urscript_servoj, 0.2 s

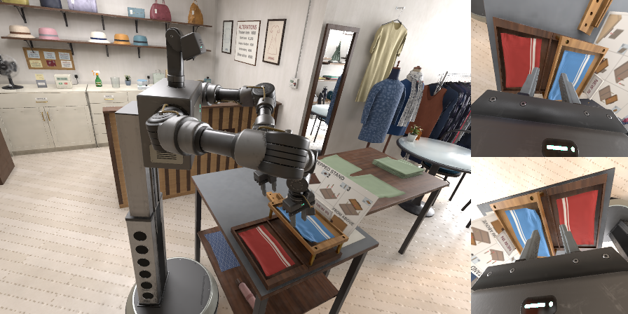R joints 102 38 -121 108 -53 -7 41, 550 -256 255, 23 12 -97, -87 -41 -26, 40. L joints 100 -19 -113 88 -74 -1 132, 464 -75 258, 24 11 -97, 88 41 26, 40. Torso joints 915. Base. Camera 242 -942 854, 6 89 -45, 100 -2 8
servoj([1.7813, 0.6691, -2.1115, 1.8774, -0.9312, -0.1303, 0.7221]) # right
rq_move(162) # right
servoj([1.7429, -0.3366, -1.9679, 1.5320, -1.2957, -0.0184, 2.2985]) # left
rq_move(161) # left
set_torso([0.915])
set_base([0.000, 0.000, 0.0000])

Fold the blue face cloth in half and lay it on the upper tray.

halt
